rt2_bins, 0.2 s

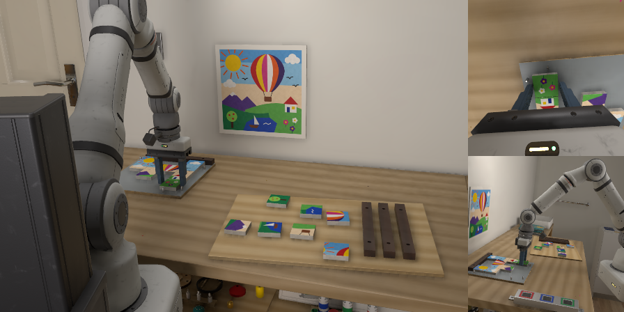R 599 -21 28, 0 0 -100, 25 97 0, 55. Base. Camera -669 -313 561, 94 9 -34, 8 -100 -4

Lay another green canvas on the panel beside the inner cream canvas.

0 125 126 139 128 128 125 128 128 128 128
